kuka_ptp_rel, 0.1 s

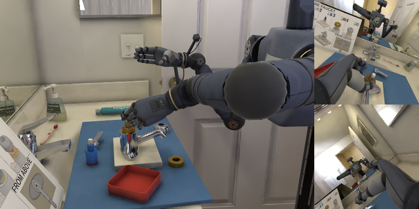R joints 6 14 19 141 43 -53 64, 493 -227 289, 62 78 -5, 75 -58 31, 96, tips 15 -12 123, 21 106 124, 4 106 125, -13 107 122, -28 104 102. L joints 96 42 -108 129 20 -70 162, 543 54 156, 46 -67 -58, -82 -57 0, 28, tips 15 -17 124, 15 -77 125, 6 -43 74, -10 -40 66, -21 -39 60. Torso joints 622. Base. Camera 493 870 453, -2 -95 -31, -100 3 -1

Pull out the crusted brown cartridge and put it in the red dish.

R: PTP_REL {A1 -0.46, A2 -0.12, A3 0.00, A4 0.01, A5 0.12, A6 0.42, A7 -0.33}
L: PTP_REL {A1 -3.13, A2 -0.81, A3 1.73, A4 -1.12, A5 -1.58, A6 -0.57, A7 -0.92}
L: GRIP(22.2)
L: SET_thumb({thumb_x 0.0, thumb_y -1.2, thumb_z 0.0})
L: SET_index({index_x 0.0, index_y 1.9, index_z 0.0})
SET_torso({t1 2.2})
